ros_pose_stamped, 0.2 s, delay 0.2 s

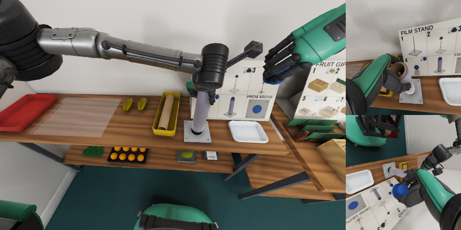R 480 -243 350, 59 -3 -81, -44 82 -35, 33, tips 14 24 124, 22 72 126, 4 73 125, -12 65 122, -28 67 110. L 515 -78 227, 17 -34 -92, -92 -39 -2, 47, tips 15 -16 124, 21 -75 125, 4 -80 126, -13 -77 122, -27 -75 109. Base. Head 6 39. Camera 165 9 503, 66 8 -74, 11 -99 -2
right_pose: {position: {x: 0.4801, y: -0.2429, z: 0.3502}, orientation: {x: -0.278, y: 0.910, z: -0.105, w: 0.290}}
right_gripper: {position: 0.0333}
right_thumb: {thumb_x: 0.0140, thumb_y: 0.0244, thumb_z: 0.1243}
right_index: {index_x: 0.0217, index_y: 0.0720, index_z: 0.1256}
right_middle: {middle_x: 0.0041, middle_y: 0.0734, middle_z: 0.1254}
right_ring: {ring_x: -0.0125, ring_y: 0.0655, ring_z: 0.1219}
right_little: {little_x: -0.0279, little_y: 0.0674, little_z: 0.1096}
left_pose: {position: {x: 0.5151, y: -0.0785, z: 0.2271}, orientation: {x: 0.818, y: -0.542, z: 0.167, w: 0.099}}
left_gripper: {position: 0.0468}
left_thumb: {thumb_x: 0.0149, thumb_y: -0.0156, thumb_z: 0.1244}
left_index: {index_x: 0.0212, index_y: -0.0747, index_z: 0.1253}
left_middle: {middle_x: 0.0042, middle_y: -0.0801, middle_z: 0.1256}
left_ring: {ring_x: -0.0128, ring_y: -0.0770, ring_z: 0.1218}
left_little: {little_x: -0.0274, little_y: -0.0745, little_z: 0.1092}
base: {forward: 0.0000, left: 0.0000, turn_left: 0.000}
head: {pan: 0.107, tilt: 0.679}

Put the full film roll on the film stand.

right_pose: {position: {x: 0.4799, y: -0.2429, z: 0.3505}, orientation: {x: -0.278, y: 0.910, z: -0.105, w: 0.290}}
right_gripper: {position: 0.0184}
right_thumb: {thumb_x: 0.0175, thumb_y: 0.0551, thumb_z: 0.1141}
right_index: {index_x: 0.0203, index_y: 0.0523, index_z: 0.1197}
right_middle: {middle_x: 0.0053, middle_y: 0.0613, middle_z: 0.1215}
right_little: {little_x: -0.0278, little_y: 0.0673, little_z: 0.1095}
left_pose: {position: {x: 0.5145, y: -0.0783, z: 0.2135}, orientation: {x: 0.818, y: -0.542, z: 0.168, w: 0.100}}
left_gripper: {position: 0.0502}
left_thumb: {thumb_x: 0.0149, thumb_y: -0.0143, thumb_z: 0.1244}
left_index: {index_x: 0.0212, index_y: -0.0759, index_z: 0.1254}
left_middle: {middle_x: 0.0039, middle_y: -0.0823, middle_z: 0.1255}
left_ring: {ring_x: -0.0132, ring_y: -0.0788, ring_z: 0.1218}
left_little: {little_x: -0.0273, little_y: -0.0771, little_z: 0.1092}
base: {forward: 0.0000, left: 0.0001, turn_left: 0.000}
